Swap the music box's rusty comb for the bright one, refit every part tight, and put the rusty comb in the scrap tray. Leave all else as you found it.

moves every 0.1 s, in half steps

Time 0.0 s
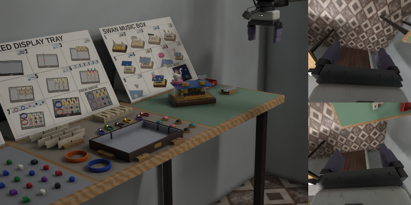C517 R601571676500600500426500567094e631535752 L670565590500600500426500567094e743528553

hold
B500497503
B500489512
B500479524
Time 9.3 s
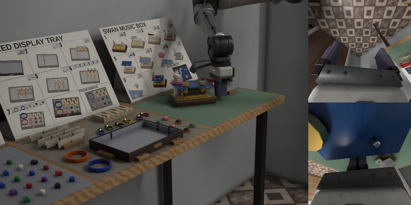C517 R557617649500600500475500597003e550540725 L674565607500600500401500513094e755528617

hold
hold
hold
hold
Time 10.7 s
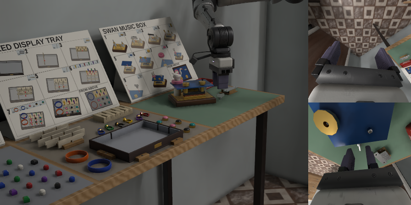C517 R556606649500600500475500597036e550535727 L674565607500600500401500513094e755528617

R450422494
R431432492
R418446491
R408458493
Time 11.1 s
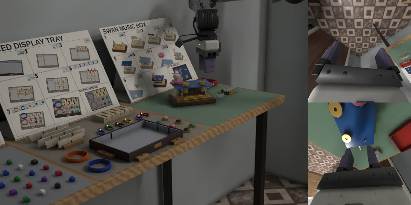C517 R542591648500600500475500597038e549531728 L674565607500600500401500513094e755528617

R406466492
R410478493
R421488493e502516473
R441500494e503514475
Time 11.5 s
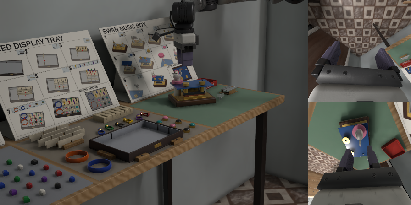C517 R523585646501600500475500597038e550534723 L674565607500600500401500513094e755528617

R462508496e502512483
R483510498e499504488
Re499498494
hold
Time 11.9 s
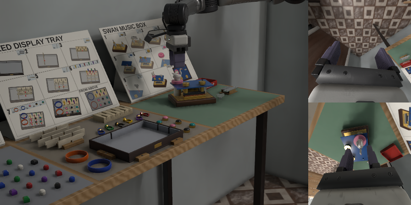C517 R518586646500600500475500597038e550535721 L674565607500600500401500513094e755528617

hold
R498506502500504500500
R498514502500506500500
R498526502
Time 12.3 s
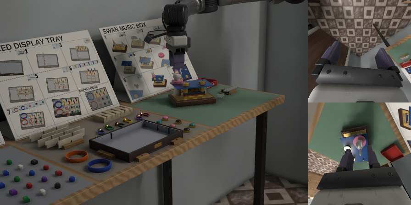C517 R517588646500600500477500597038e550535721 L674565607500600500401500513094e755528617

R500538500
R502544500
R502542500
R500530498
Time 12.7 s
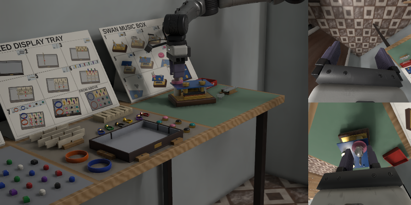C517 R517597646500600500477500597038e550538720 L674565607500600500401500513094e755528617

R500518500
hold
hold
hold
R500500500500500500462
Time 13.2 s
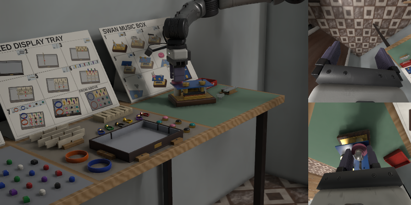C517 R517599646500600500477500597038e550539720 L674565607500600500401500513094e755528617

hold
hold
hold
hold
hold
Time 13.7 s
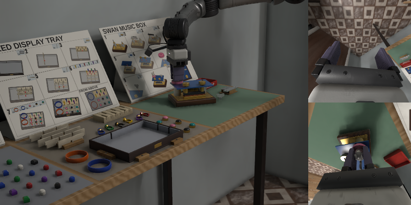C517 R517599646500600500477500597020e550539719 L674565607500600500401500513094e755528617

hold
hold
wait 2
R498498500500488500500
R498498500500482500500
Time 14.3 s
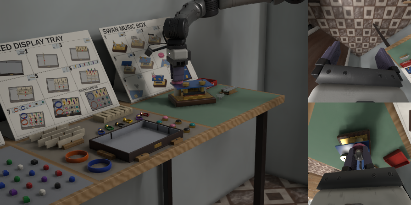C517 R517599646500600500474500597020e550539719 L674565607500600500401500513094e755528617

R500498500500508500500
R500500500500532500500
R500500500500512500500
R500498500500482500500
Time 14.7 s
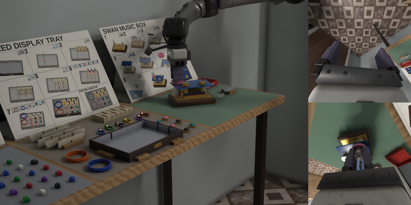C517 R517599646500600500481500598020e550539719 L674565607500600500401500513094e755528617

hold
R500498500500502500500
hold
hold
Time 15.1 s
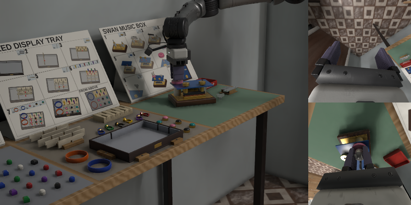C517 R517598646500600500477500597020e550538720 L674565607500600500401500513094e755528617

R500488500
R502476500
R510474498
R525480495
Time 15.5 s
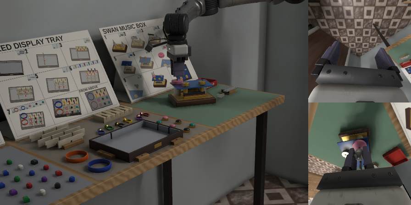C517 R518594646500600500477500597020e550537720 L674565607500600500401500513094e755528617

R553486491
R577490486
R591496485
R599502483
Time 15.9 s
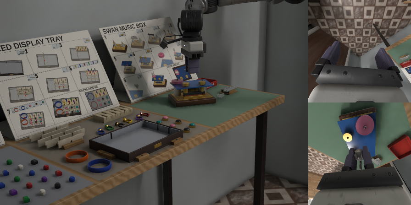C517 R533592643500600500477500597020e550535723 L674565607500600500401500513094e755528617

R603514482
R603528482
R593546484500498500500
R579562487
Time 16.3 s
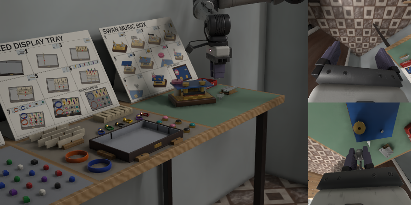C517 R555598639499600500476500597020e550539720 L674565607500600500401500513094e755528617

R557574490
R537574492
R520562498
R506542501
